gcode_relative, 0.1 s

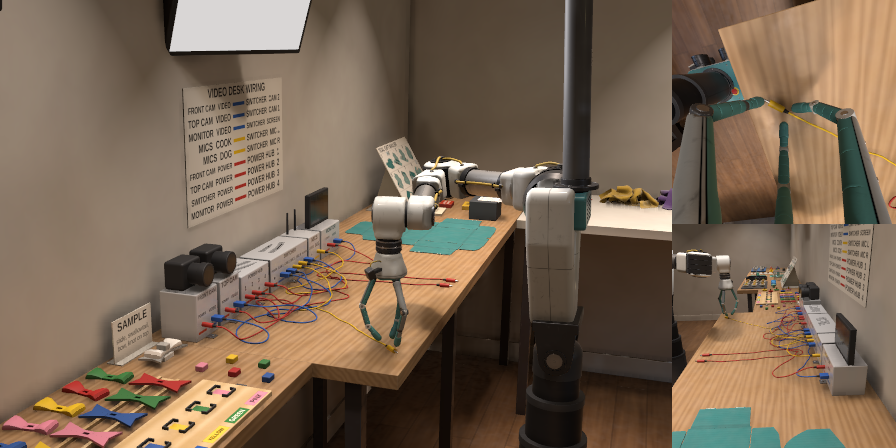R 391 -47 34, -1 1 -100, 74 -68 -1, 41, tips 0 -41 199, 17 10 199, -17 10 200. Base. Camera -145 1704 717, 35 -91 -22, -93 -36 0

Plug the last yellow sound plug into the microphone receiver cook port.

G91 G1 X0.4 Y-0.9 Z-1.0 A0.0 B0.0 C0.0 S41.0
